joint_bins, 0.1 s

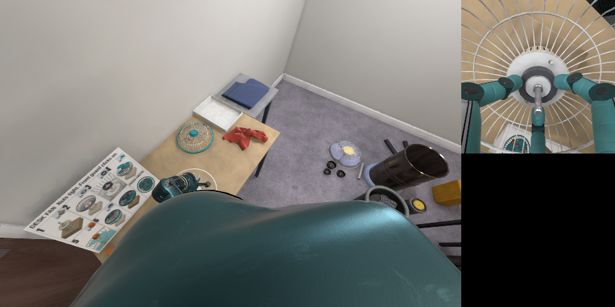R joints -21 -4 111 -39 -95 -110, 372 41 145, 0 0 -100, -55 83 0, 47, tips 0 -32 152, 27 16 153, -28 16 153. Torso joints 842. Base. Camera 91 -28 920, 44 -21 -87, -44 -90 0

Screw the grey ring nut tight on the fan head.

134 120 135 147 154 87 81 128 128 128 128 128 128 128 128 128 128 128 128 128
